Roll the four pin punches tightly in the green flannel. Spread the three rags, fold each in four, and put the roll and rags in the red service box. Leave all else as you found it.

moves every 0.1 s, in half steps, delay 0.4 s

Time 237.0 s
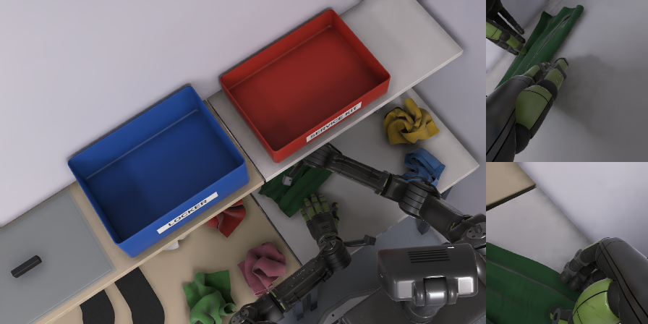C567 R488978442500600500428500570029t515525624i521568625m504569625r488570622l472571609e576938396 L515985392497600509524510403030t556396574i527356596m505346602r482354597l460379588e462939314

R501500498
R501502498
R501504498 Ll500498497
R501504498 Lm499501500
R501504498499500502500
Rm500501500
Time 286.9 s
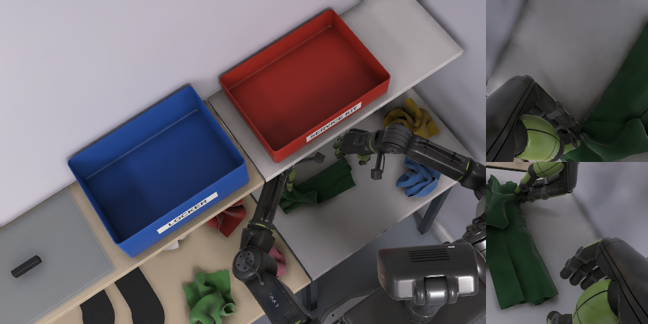C567 R534962436500600500407500538041t515518625i521575625m504575625r487576622l472578609e624934400 L489971423505591458511458410000t515461625i521449626m504454625r488453622l473451609e468912347

hold
Li500518492
hold
hold
hold
hold
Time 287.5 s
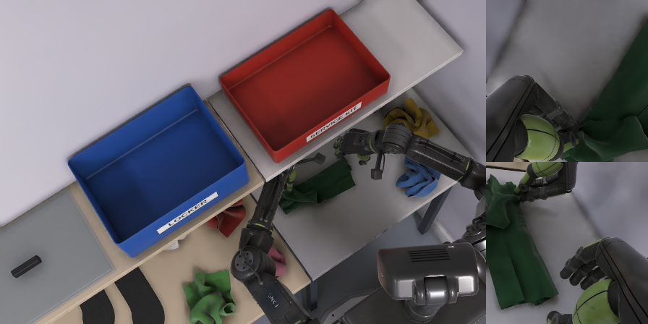C567 R535962436500600500407500538041t515518625i521575625m504575625r487576622l472578609e624934400 L490971422505591458511458410000t514460625i520448626m505455624r488453622l473451609e467911347

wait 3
L499492493504498500500
L497486489507498499500
L494480485511496501500
L496474482513496501500
L497474477513494501500
L497476477512494502500
L498480476512494502500
L498482471512492502500
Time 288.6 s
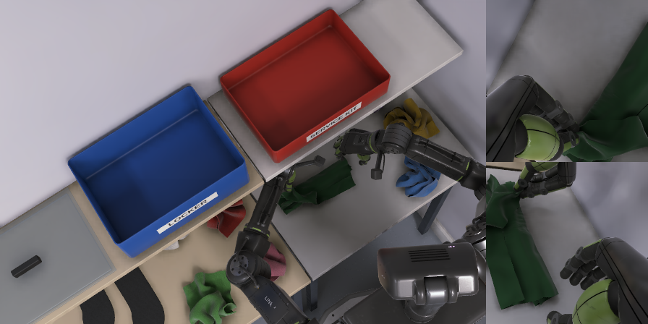C567 R535962436500600500407500538041t515518625i521575625m504575625r487576622l472578609e624934400 L489969421505592462512461409000t514460625i520448626m505455624r488453622l473451609e463912344

L499486469512490502500
L499488469511490501500
L499492469511490501500
L500496470508492502500
L502502471505492503500
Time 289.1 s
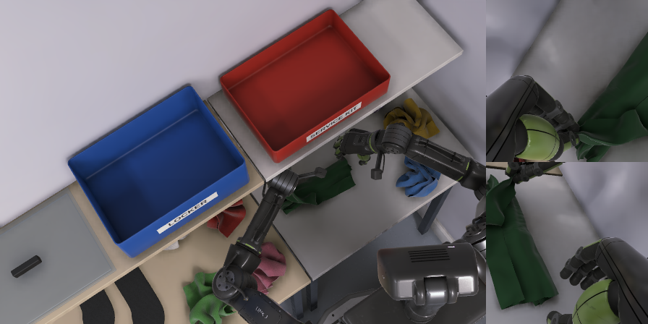C567 R535962436500600500407500538041t515518625i521575625m504575625r487576622l472578609e624934400 L488963415505597475519475405000t514460625i520448626m505455624r488453622l473451609e455913335

L504504472503490502500
L505508471504490500500
L505510471504490500500
L504508477502492501500e495504488
L503506483
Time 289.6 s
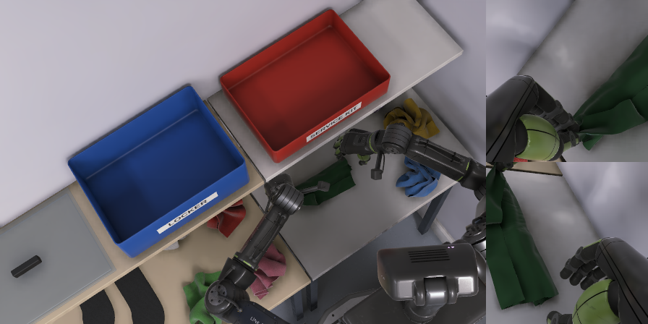C567 R535962436500600500407500538041t515518625i521575625m504575625r487576622l472578609e624934400 L489962409505599484527483405000t514460625i520448626m505455624r488453622l473451609e450916328

L500500491500498500500
hold
hold
L501502494502500501500
L501508489503498502500
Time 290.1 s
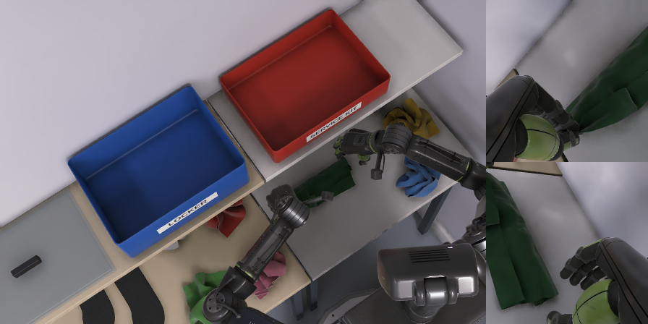C567 R534962436500600500407500538041t515518625i521575625m504575625r487576622l472578609e624933400 L490965402505599487535486407000t514459625i520448626m505455624r488453622l473451609e449918324

L500514484505498503500
L498518478507498504500
L498522478510496503500
L499522481510496503500
L501524482509498505500
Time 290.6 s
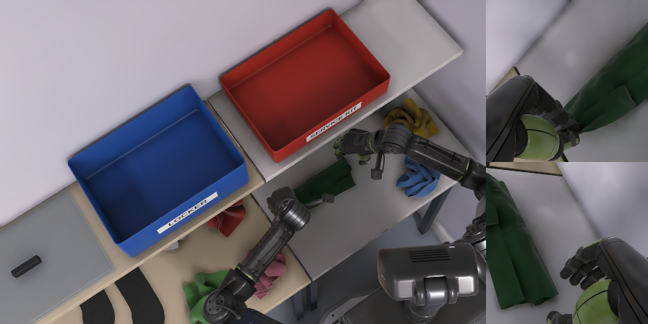C567 R534962436500600500407500538041t515518625i521575625m504575625r487576622l472578609e624933400 L490966401505599488536487408000t514459625i520448626m505455624r488453622l473451609e449919322

L500524484509500505500
L498520487508500502500
L499514490
L499506493502500501500
hold
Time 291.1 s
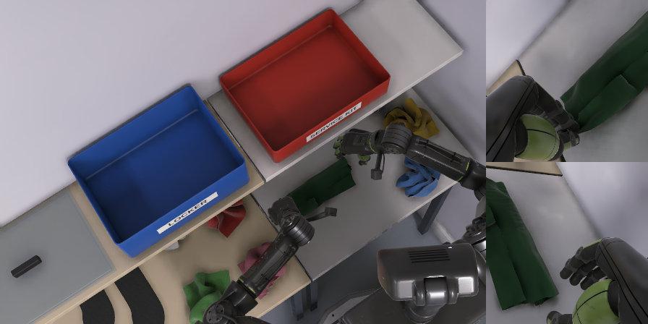C567 R534962436500600500407500538041t515518625i521575625m504575625r487576622l472578609e624933400 L490971397502600496539495408000t514459625i520448626m505455624r488453622l473451609e448924316

L501498498
hold
Lt504474488
Lt503482492i500512496m500500499r500496500l499496500
L498496499t502497498i501499499m499492500r500492500l498490501
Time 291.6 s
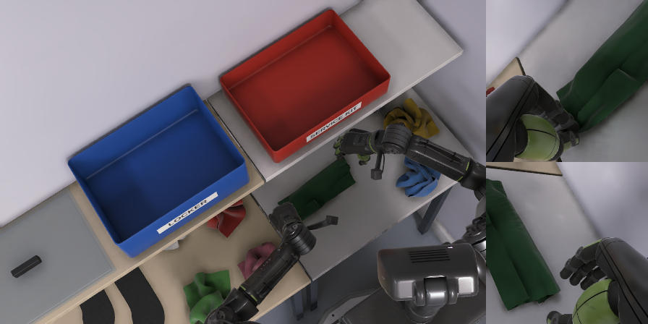C567 R534962436500600500407500538041t515518625i521575625m504575625r487576622l472578609e624933400 L490976395500600500539500408000t514459625i520448626m505455624r488453622l473451609e448926313

Lt501508500i501490500m499487501r500487501l500485500
L499496497t501510500i500486500m499485501r500491500l500488500
Lt501512500i500489499m500489501r500491500l501494499
Lt500506500i500496499l501497500
Lt500501500i500501499
Li500502500l500499500
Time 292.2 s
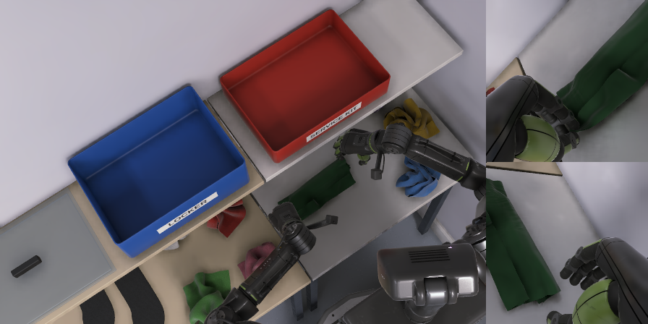C567 R534962436500600500407500538041t515518625i521575625m504575625r487576622l472578609e624933400 L490975395500600500539500408000t515460624i521445626m504448624r488446622l471442610e448926313

Rt500507500i500495500m500494500r500493500l500494500 Lt500497500i500503500m500502500r500502500l500502500
R498500495500504500500t500513500i500489500m500488500r500487500l500488500 L501494498t500494499i500501500r500505500l500505500
R498502492500510500500t500513500i500489500m500488500r500487500l500488500 L501488498t500498500i500502500r500502500l500502500
R498504487500516500500t500504500i500495500m500499500r500495499l500495500 L500482500t500492498i500503499m500502499
R496506486500520500500t500508498i500497499m500498499r500496499l500496500 L498480499t500501501i500501501m499500500
R494506485500522500500t500503500i500496500m500497500 L499480502t500495499i500502500m500502500r500499500
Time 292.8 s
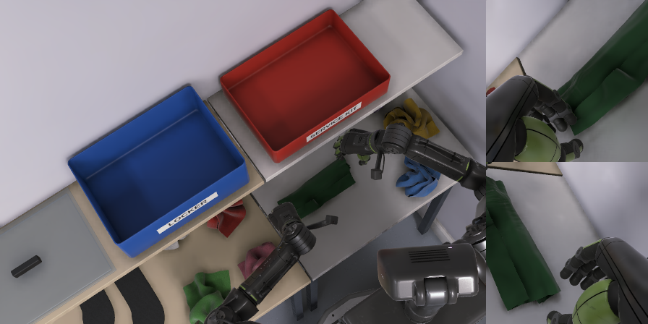C567 R534962436500600500407500538040t515519625i521574625m504574625r487575622l472577609e624933400 L490975395500600500539500408017t515469624i521437625m504438625r488437622l472435609e448926313

R495506484500522500500t501509497i500496499m500495499 L497484505t500504501i500499500m500499500
R495508484502522501500t502518493i499491497m500494498 L495486509
R494512485502522501500t500502500i500499500m500499500 L495486509i500499500m500499500e496488511
R494514485500522500500t500507498i500496499m500498499 L496488511
R495514484500520500500t498488504i500503502m500501501 L495492513
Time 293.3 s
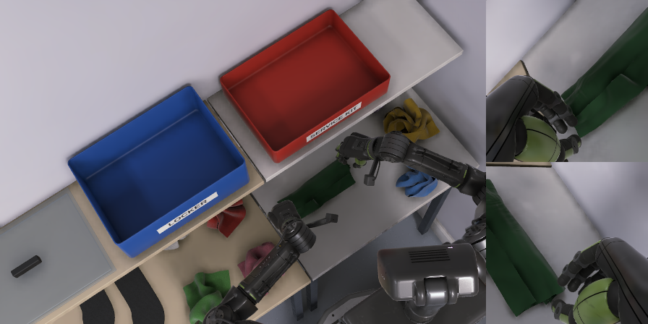C567 R534964434500600500413500550017t515533624i521564625m504565625r487563621l472565609e623937398 L489972395500600500539500408009t515464624i521440625m504440625r488439622l472437609e448924314

R494514485500516500500 L495494513
R495514488500512500500 L497496510
hold
R500500496
hold
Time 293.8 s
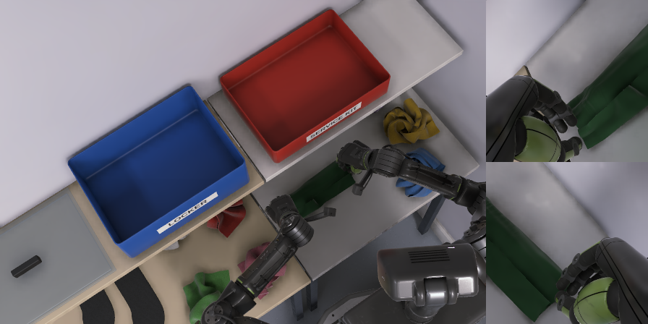C567 R532967430500600500426499567001t516543621i521557624m504560624r487561621l472564609e620942393 L488969398500600500539500408012t515467624i521439625m504439625r488439622l472437609e447922316

hold
R499504502501502498500t501500500r500498500l501497500 L499504502500498500500r500502500l500502500
R499510506501504498500t501507498i500497499m500499500 L500510504500496500500t500494498i500502499m500501499
R498512508500506500500t500502500i500498500m500498500 L502512505500496500500t500498500i500502500m500502500
R499512506t501510497i500495498m500498499 L502512505t501492497i500503499m500502499
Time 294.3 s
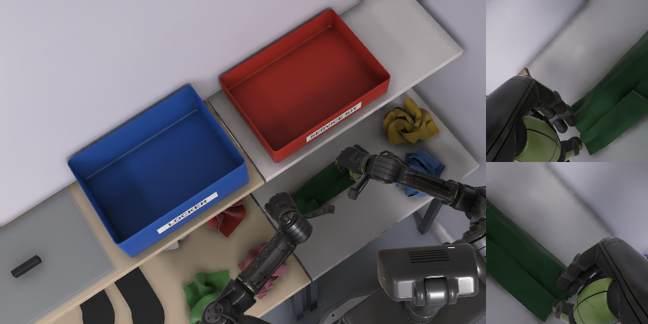C567 R532970428499600500430499572012t514533624i521560625m504560625r487561621l472564609e619944391 L488968400500600500539500408012t515467624i521439625m504440625r488439622l472437609e448922317

R498512503500504500500t502518493i500491497m500496498 L500512504500498500500t502485495i500507498m500504499
R498512503500504500500t500502499i500499500m500499500 L500512504502496501500t500502501i500500501m500500501
R499512502t501506498i500497499m500498500 L501512503t500499500i500501500m500501500
R500514500500502500500t500498501i500499500m500501501 L500514500t500499500i500502500m500501500r500503500l500502500
R498514499t500495502i500502501m500501501 L500514500500500500500t499505502i500499501m500499501r500501500l501500500
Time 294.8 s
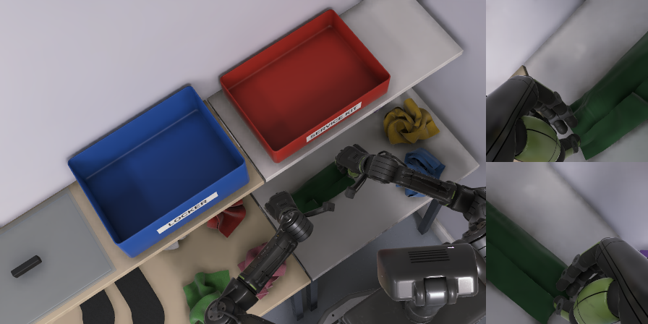C567 R531973430500600500433500574003t515539623i521556624m504558624r487559621l473561609e618944390 L488972402500600500541500409005t516461623i521442624m504441624r488441622l472439609e449923318

R498512499t500495502i500501501 L501512498m500499501r500499500l500499500
R501506498t499493503i500503501m500501501 L499506497t499507502r500498500l500499500
Li500499500r500499500
hold
Ri500502501
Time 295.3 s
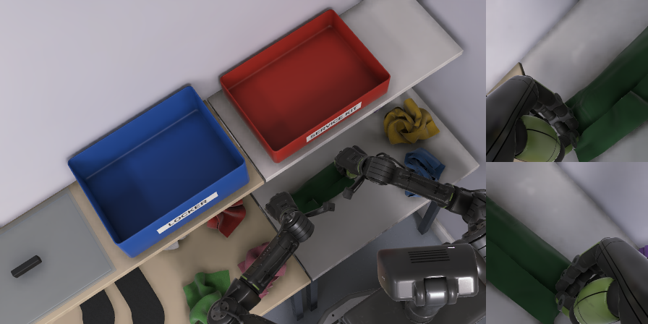C567 R531977431500600500435500576001t516541622i521556624m504558625r487559621l473561609e617945389 L488976403500600500543500409002t516460623i521443625m504442625r488442622l473440609e451925319

hold
hold
R500500500 L501500498
L501502498
R501502498 L501502498
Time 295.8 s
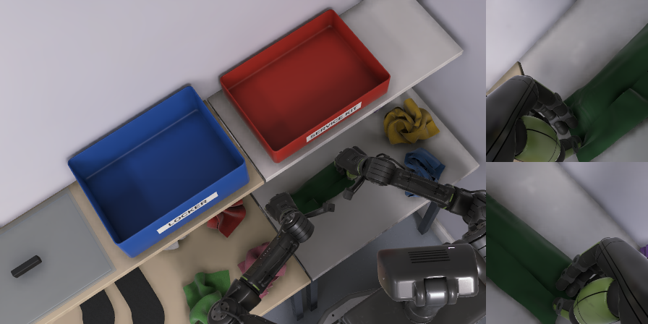C567 R531978431500600500435500576008t515535625i521558625m504558625r487559621l473561609e617946388 L487976403500600500543500409008t515465624i521442625m504442625r488441622l472439609e451926318

L501502498i500499500
Ri501502500
L499502497
hold
hold
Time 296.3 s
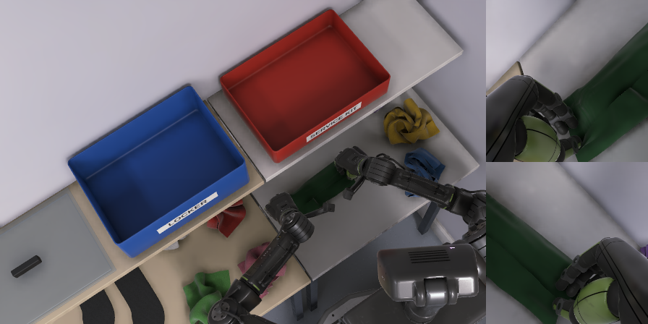C567 R531978431500600500435500576008t515535625i521558626m504558625r487559621l473561609e617946388 L488977403500600500543500410008t515465624i521442625m504442625r488441622l472439609e451926318

R499500497t501499500
R499502497502500501500 L499502497502500501500
R499502497503500502500i500502501 L499504497503500502500
R499502497503500502500 L499504497503500502500i500498501
R499504497503500502500 L499502497503500502500
Rt500499500i499502501 L499504497
Rm500501500
hold
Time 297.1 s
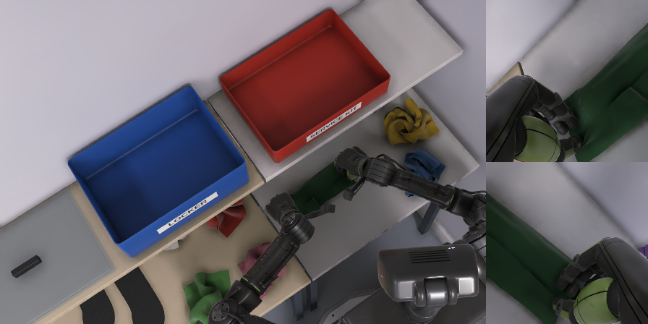C567 R531978431499600501435499576008t515535624i521558625m504558625r487559621l473561609e618946388 L487977403499600502543502410008t515465624i521442625m504442625r488441622l472439609e451926318

Li500497501
hold
Ri501503500
R501504498t501493500i501509500m500506500r500506500l500506500 L499504497t500506500i500490501m500494500r500494500l500494500
R502504497t501479499i501523499m500518500r500517500l500513500 L500504496t500518500i500476500m500486500r500487500l500486500
R503502495t502464498i500537497m500525500r500524501l498525501 L502504492t500528500i499466499m500473500r500474500l499476500
R504502493t501461497i500537496m500525500l499522500 L502502492i499462496r500478500l499478500
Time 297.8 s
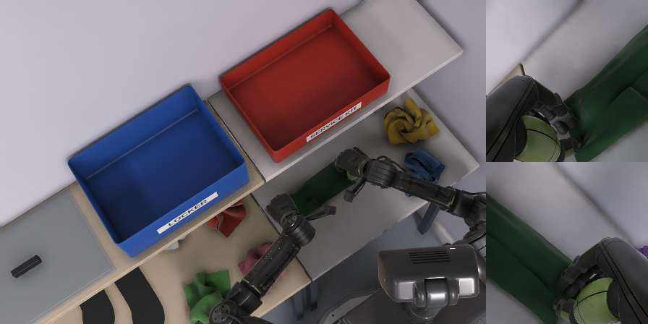C567 R531978431498600503435497576008t515535624i520558626m504559625r487559621l473561609e618946387 L488977403498600504542504410008t515465624i521442625m504442625r488441622l472439609e451927317

R506504494t501468497i499530496m500523499r500513500l500515499 L502504492t500520499i500469495m500485499r500485500l501486499
R506504494t501486498i500518496m500516498 L502504492t500514499i500487498
R504502493t499506502i500508499m500510499 L503502490t500511499i501508502m500498500l501498499
R505500491t499513503i500500501m500504500 L504502489i501514504
R505500491t498512503i500495503m500499501 L503502490t499501500i501510503r500503500l500502500
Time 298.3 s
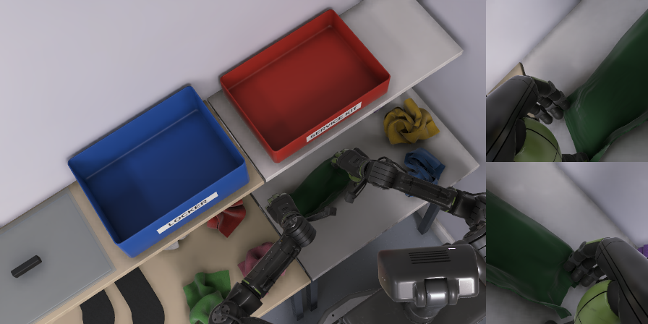C567 R531979430498600503435497576073t516501622i521593623m504585625r487583622l471586610e619946387 L488977402498600504543504410062t515488624i520406623m504416626r487416622l471413610e451927317

R504502493t499510501i500489503m500496501 L503504490t499490501i500507502m500503500r500504500l500504500
R505504496t499509500i500486503m500494501 L503504490t500480500i500508500m500505499
R506504494t499508500i500486503m500494501 L502504492t500476499i499511500m500506499l500502500
R506504494t499507500i501489502m500493501 L501504494t500483499m500505500r500503500l500503500
R506504494i501492501m500494501 L502504492t500492499i500506500m500506500r500507500l500507500
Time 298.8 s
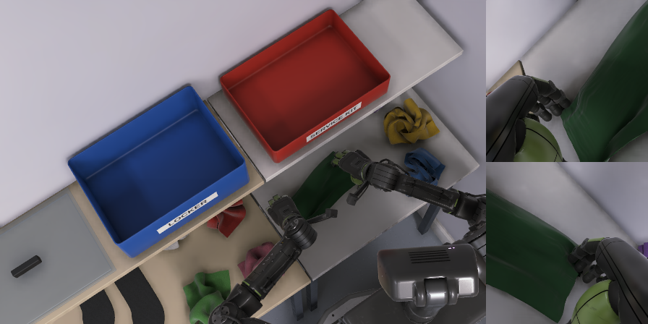C567 R533979429498600503435497576083t516501624i521601622m504597624r487587622l472589609e621946386 L489977400499600503543504410071t516497624i521410625m504413625r487414622l472412609e451927316

R506504494m500494501 L502502492t500499500i500505500m500507500r500510500l500509500
R506504494t499503501i500499500m500495501 L502502492t499502501m500506500r500509500l500508500
R507504492i500503500m500495501 L502502492m500504500r500506500l500506500
R507504492t499500501m500496500 L503502490m500503500r500504500l500504500
R508506493 L505504491i500502500r500504500l500504500
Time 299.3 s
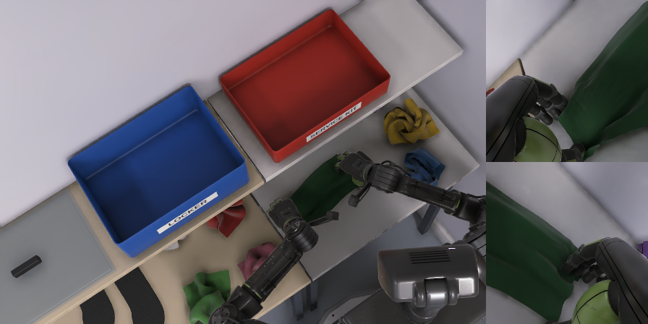C567 R534979427498600503435497576063t515509624i521584626m504590625r487587622l472589609e622946385 L489978398499600503543504410038t516474623i521422625m504422625r487421622l472420609e451928315

R509506491t500496500 L505504491
R508504491t499494500 L503504490t500504501m500501501l500502500
Rt499492500 L502504492m500501501r500501500l500502500
Rt500492500m500502500 Lr500501500
Rt500492499 Lt500503501i500502500m500502500r500502500
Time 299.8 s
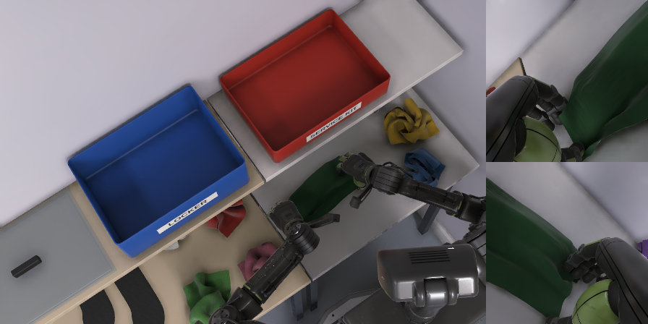C567 R534978426498600503435496576058t515513625i521586626m504586626r487587622l472589609e623946384 L490978397498600504543504410033t515474623i521424625m504427625r488430622l472428609e451928314

Rt500493499 Ll500501500
Rt500494499
Lt500502501m500501500r500501500l500502500
Rt501498500 Li500501500
R501500498 L500502496t500503501r500499500l500499500
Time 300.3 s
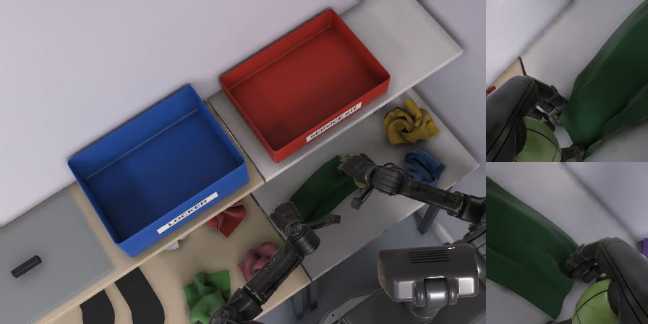C567 R535978426499600503435497576064t514508625i521587626m504586625r487587622l472589609e624946384 L490978397498600504543504410032t515474624i521425625m504429626r488432622l472431609e451928314

R501498498t501500500 L500500496t500505501m500498500r500495500l500495500
R501494498 L498494495t500506500m500496500r500493500l501492500
R503488499501500503500t501501500 L497490494t499506500
R504484500t500502500 L492482493500502500500t499505500m500498500
R506480501t500503500 L490474490500504500500t500502500l500499500
R510474503500498500500 L484464484500506500500
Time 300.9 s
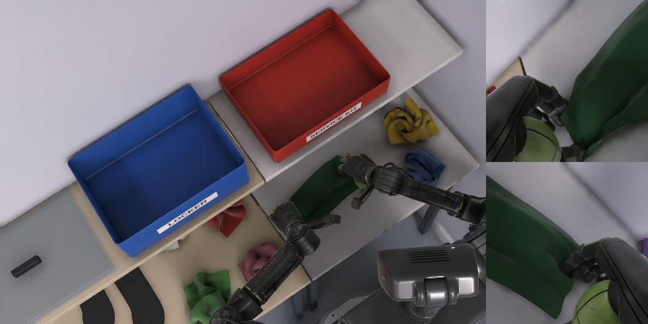C567 R535979426499600502435497576068t515504624i521587626m504587625r487587622l472589609e624946384 L490977396499600503543504410030t516474624i520427626m504430625r488432622l472431609e451928314

R513468505 L478456478498508499500
R518460508498498499500 L474448472498510499500
R521456512498496499500 L474446469497512498500
R522460510497496496500 L480452475496510500500e470460481
R517468507497496496500 L487464482496508500500
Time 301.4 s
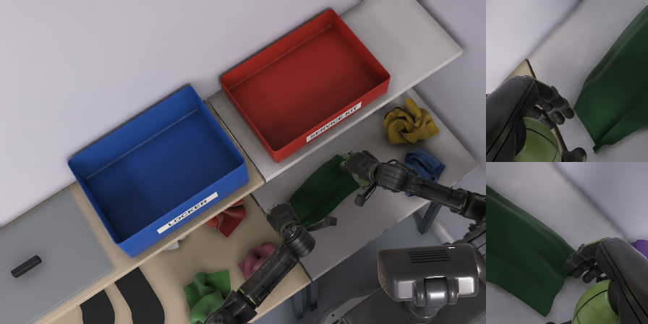C567 R537974427498600503434497575065t515506624i521587626m504587625r487587622l472589609e625945385 L487971393499600503539503408038t515480624i520427626m504427625r488427622l473424609e447925311

R510482503 L492480489
L498494495500502500500
R501498498 L501498498
hold
hold
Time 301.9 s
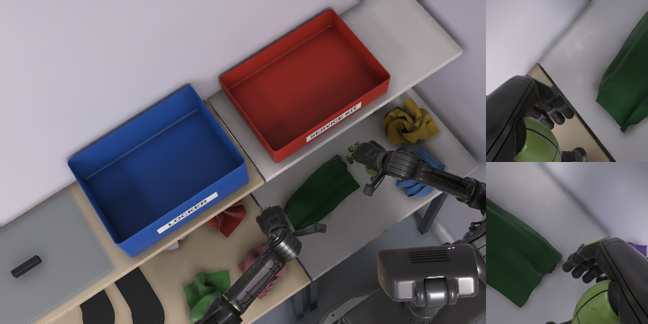C567 R542964429500600501432499573065t515506624i521587626m504587625r487587622l472589609e628940390 L482959387499600500531500405038t515480624i520427626m504427625r488427622l473424609e440916305

hold
R489498496t500504501i500499500m500499500r500497500l500497500 L492498498503506499500
R476498494t500515500i499494500m500496500l500497500 L483496497507512499500
R463496488500498500500t500505500i500499500m500499500l500498499 L474494497513518498500
R451496486t501516498i500492499m500495499l500502499 L470494497517522498500
R446496486t500494500i500501500m500499500l499504499 L465494497517524498500
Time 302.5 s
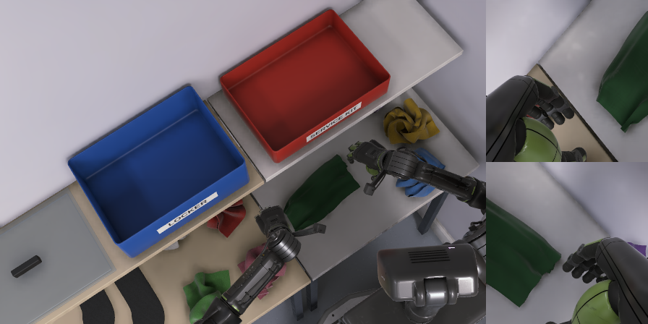C567 R542964429500600500432499573065t515507624i521587626m504587625r487587622l472588609e629940391 L482959387499600500530500405038t515480624i520427626m504427625r488427622l473424609e439916305

R449498485i500501500 L465494497516526500500
R451500486498498499500i500503500 L464492498516526500500
R450500488l499503499 L467494498517526498500
R450502488 L467494498517526498500
R450506488 L469492499516526500500
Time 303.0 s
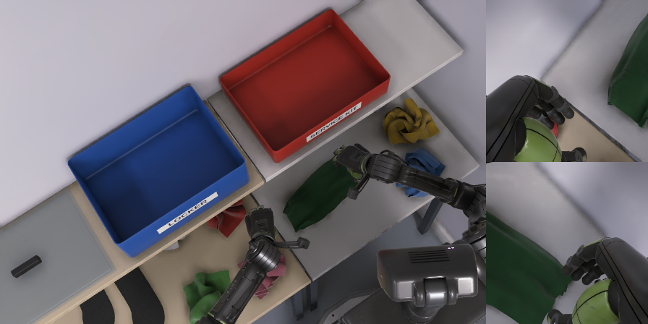C567 R531964427500600500431500573046t516520624i521580625m504582625r487584622l474583611e618943392 L475958387502599511514511402038t515480624i520427626m504427625r488427622l473424609e435912293

R450506488 L469492499516526500500
R453508490 L469494499517526498500
R462508490 L475494500514522499500
R470506492 L479494500512516500500
R474506493 L485494498510514499500
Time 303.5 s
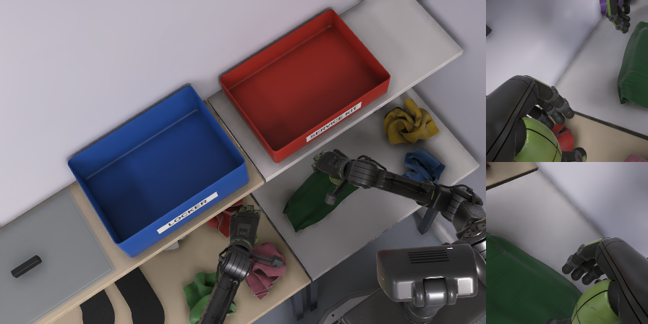C567 R517965423501600500430501572058t515510624i521583625m504583625r487584622l473583611e604945393 L465957387507596525489526404038t515480624i520427626m504427625r488427622l473424609e433904281

R476506494 L484494500509514500500
R478504494 L484496500509514500500
R482502495 L489494499507512499500
R492502498 L498494499504506500500
hold
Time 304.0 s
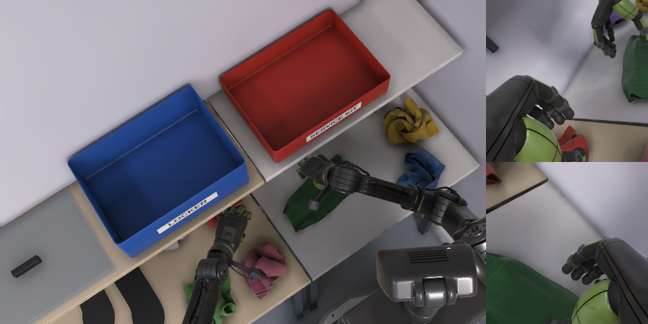C567 R506967421501600500431501572058t515510624i521583625m504583625r487584622l473583611e594946392 L458956388513592536473538412038t515480624i520427626m504427625r488427622l473424609e431896279

L504498500
hold
hold
hold
hold
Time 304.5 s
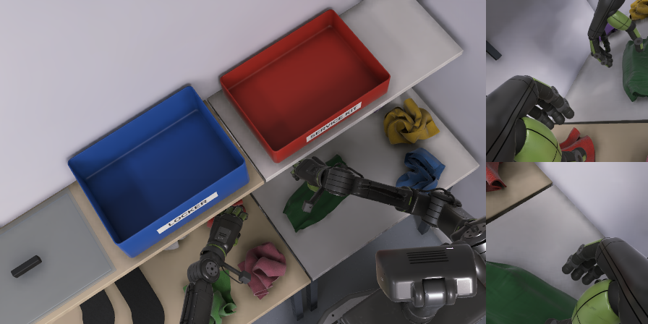C567 R502969420500600500430500572058t515510624i521583625m504583625r487584622l473583611e590946391 L455955388516591539466543416038t515480624i520427626m504427625r488427622l473424609e432901277

R504498500 L506496501
hold
hold
L503498499
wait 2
R502502501
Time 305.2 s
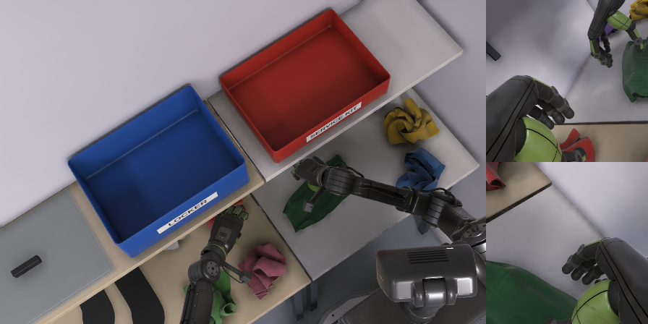C567 R502969420500600500431500572058t515510624i521583625m504583625r487584622l473583611e591946391 L455955388516591539466543416038t515480624i520427626m504427625r488427622l473424609e432901278

R502506501
R503510499
R503510499
R502510501
R502510501
R502510501
R502508501
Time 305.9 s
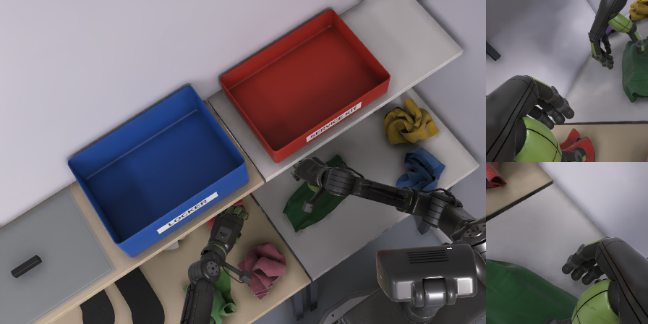C567 R502970420500600500430501572058t515510624i521583625m504583625r487584622l473583611e591946391 L455955388516591539466542416038t515480624i520427626m504427625r488427622l473424609e432901278

R502508501
R502510501
R503508499
R501506498
R501506498
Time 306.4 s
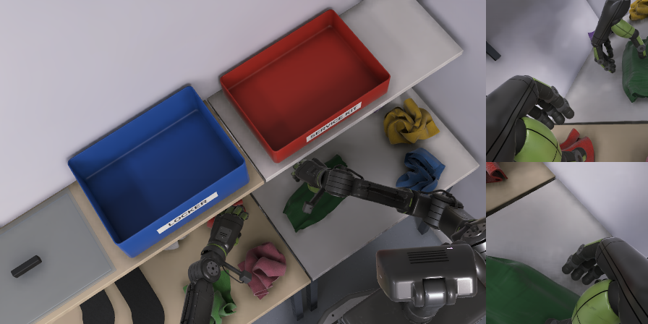C567 R502973421500600500431501572058t515510624i521583625m504583625r487584622l473583611e591946390 L455955388516591539466542416038t515480624i520427626m504427625r488427622l473424609e432901278

R503508499
R503508499
R503508499
R503508499t500501500
R503496499
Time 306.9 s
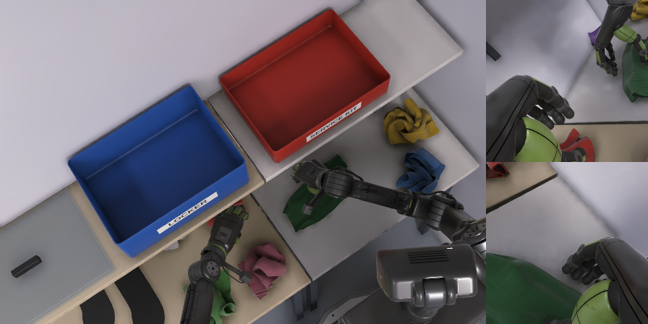C567 R502976421500600500431500572058t515510624i521583625m504583625r487584622l473583611e592947389 L455955388516591539466542416038t515480624i520427626m504427625r488427622l473424609e432901278

hold
Rt500502500
Rt500501500
hold
hold
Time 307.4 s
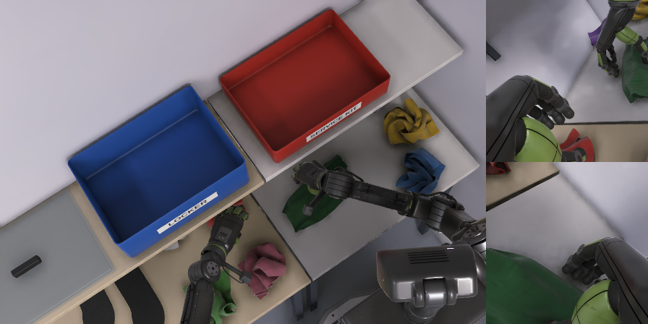C567 R502977421500600500430501572059t515509624i521583625m504583625r487584622l473583611e592947389 L455955388516591539466542416038t515480624i520427626m504427625r488427622l473424609e432901278

hold
R502500501
R502502501t500502500
R503502499502500501500
R503502499
R502504501
hold
R500502500
R501504498
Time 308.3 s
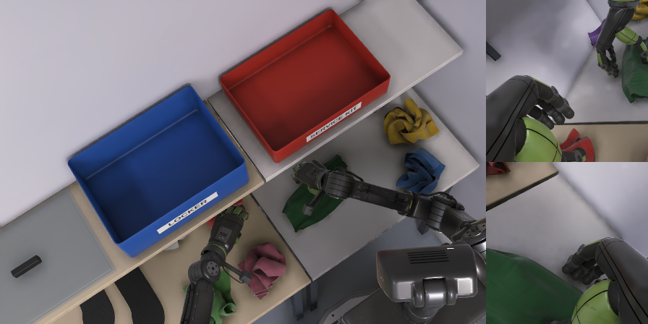C567 R502978421500600500430500572059t515509624i521583625m504583625r487584622l473583611e592947388 L455955388516591539466542416038t515480624i520427626m504427625r488427622l473424609e432901278

R503502499t500503500
hold
hold
Rt500506500i500496500m500496500r500496500l499505498
Ri500495500m500495500r500495500l499503498
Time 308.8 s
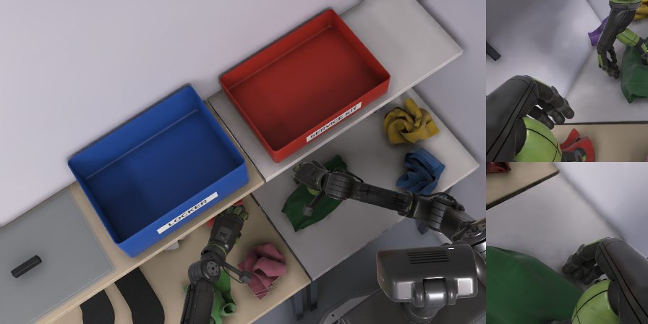C567 R502978421500600500430500572059t515509624i521583625m504583625r487584622l473583611e592948388 L455955388516591539466542416038t515480624i520427626m504427625r488427622l473424609e432901278

Ri500495500m500495500r500495500l499503498
Rt500505500i500495500m500495500r500495500
Ri500495500m500495500r500495500
Rt501500500i500495500m500494500r500495500l499503498
Ri500495500m500494499r500495500l499508498
Rt500501500i500495500m500493499r500495500
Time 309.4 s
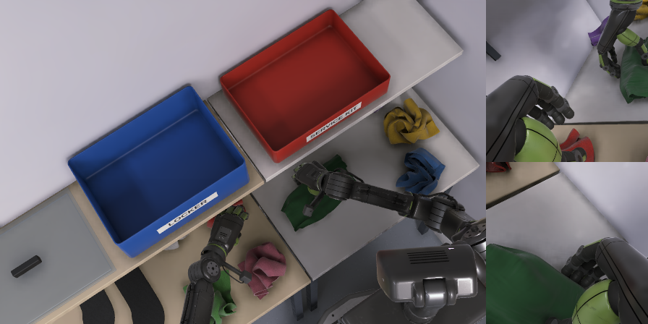C567 R502979421500600500430500572053t515512624i521579625m504580626r487580622l473583611e592948388 L455955388516591539466542416038t515480624i520427626m504427625r488427622l473424609e432901278

Rt500501500i500495500m500493499r500495500
Ri500494500r500494500
Rt500502500i500494500m500494499r500494500
Rt500502500i500493499m500494499r500494500
Ri500492499m500494499r500493499
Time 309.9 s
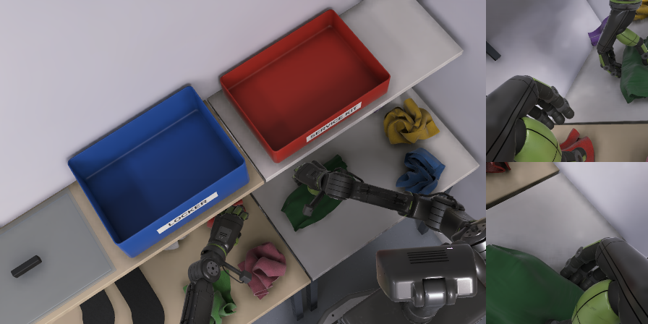C567 R502979421500600500430500572051t515509624i521575626m504575626r487573622l472588610e592948388 L455955388516591539466542416038t515480624i520427626m504427625r488427622l473424609e432901278

Rt500503500m500494499r500493499
Rt500503501m500494500r501493499
Ri500499500r501493499
Rt499504501m500494500r501493499
Rt499502500m500493499r500493499
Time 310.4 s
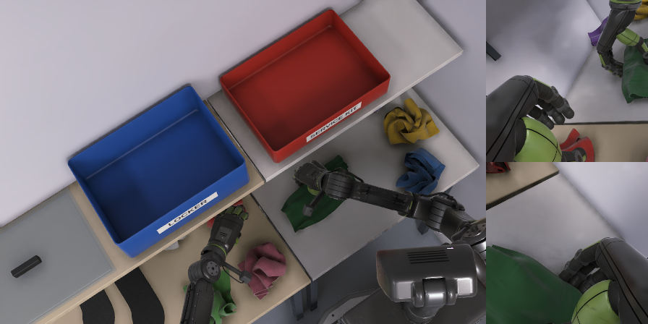C567 R502978421500600501430500572051t515504624i521570626m504570626r487568622l472590609e592948388 L455955388516591539466542416038t515480624i520427626m504427625r488427622l473424609e432901278

Rt499501500m500492499r500499499
Rt499504500i500498499m500496498r500498499
Rt500517500i500492498m500494497r500497499
Rt501528499i499487496m501491496l501499500
Rt501534498i499485496m501489496r501496499
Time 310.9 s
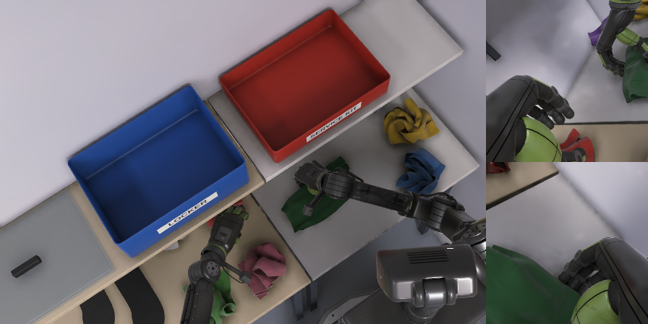C567 R502978421500600501430500572051t516501624i521568626m504566627r487563622l472590609e592948388 L455955388516591539466542416038t515480624i520427626m504427625r488427622l473424609e432901278

Rt501534497l501499500
Ri500485496l500498501
hold
Rt501534496i500484495m500488495
Rl500501500
